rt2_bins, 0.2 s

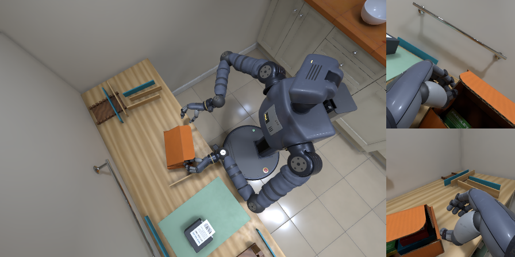R 529 -167 954, 59 44 -68, 74 -64 23, 40, tips 15 19 124, 21 74 125, 4 75 125, -12 75 122, -27 77 110. L 580 91 916, 89 -37 -25, -43 -86 -27, 0, tips 17 -42 123, 21 -57 125, 5 -53 123, -12 -56 120, -28 -54 109. Base. Camera 512 248 1995, -1 -31 -95, -98 18 -5

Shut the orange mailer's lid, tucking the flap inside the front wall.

0 129 126 135 115 149 144 133 128 127 128 128 129 128 128 129 128 128 129 128 128 129 128 128 128 128 128 128 128 255 128 128 128 128 128 128 128 128 128 128 128 128 128 128 128 128 128 128
